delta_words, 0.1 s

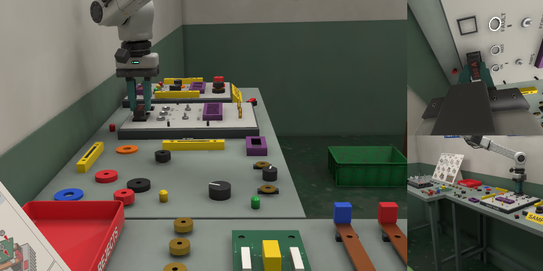R -160 251 1051, 0 100 1, 100 0 -4, 25. Base. Camera 310, -1 30 95, 100 3 0

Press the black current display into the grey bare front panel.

R down 1 close 24 B500500500
